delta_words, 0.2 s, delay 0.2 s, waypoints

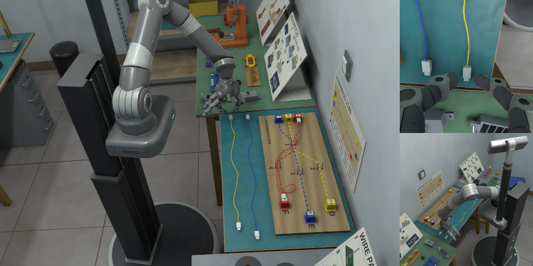R 7 1260 1486, 3 100 2, -100 3 0, 24, tips 0 -24 176, 30 125 157, 0 23 178, -30 122 160. Base. Camera 2130, -7 68 73, 99 11 0

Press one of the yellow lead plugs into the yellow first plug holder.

R left 4 down 30 away 12 tipnear 1 tipleft 1 open 1t500500500i500500500m500500500r500504496 B500500501
